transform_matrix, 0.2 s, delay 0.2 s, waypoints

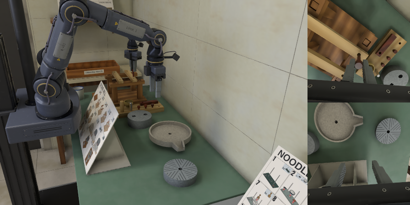R 472 -328 322, 0 0 -100, 0 -100 0, 59. L 549 281 238, 0 0 -100, 50 -87 0, 16. Base. Camera 114 -1280 726, 32 86 -41, 94 -34 1
right matrix: 1.000 0.000 -0.001 0.472 0.000 -1.000 0.001 -0.328 -0.001 -0.001 -1.000 0.322; gripper: 0.059
left matrix: 0.868 0.496 0.001 0.549 0.496 -0.868 -0.003 0.281 -0.001 0.003 -1.000 0.238; gripper: 0.016
base: 0.000 0.000 0.000

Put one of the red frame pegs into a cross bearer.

right matrix: 1.000 0.015 -0.003 0.472 0.015 -1.000 -0.004 -0.328 -0.003 0.004 -1.000 0.322
left matrix: 0.868 0.497 0.001 0.550 0.497 -0.868 -0.003 0.282 0.000 0.003 -1.000 0.237; gripper: 0.000
